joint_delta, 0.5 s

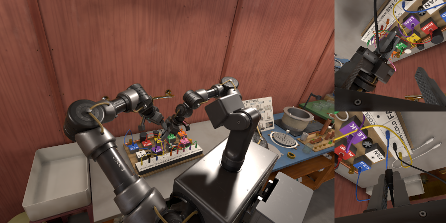R joints 114 42 -108 126 -52 -2 117, 506 -156 235, 31 41 -86, -84 54 -4, 11. L joints 121 10 -97 99 -47 20 115, 491 -95 365, 10 -56 -83, 99 17 0, 90. Torso joints 720. Camera -86 460 922, 58 -63 -51, -70 -71 7

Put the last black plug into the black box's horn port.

R527578481429500591387489 L561520481434469641364500
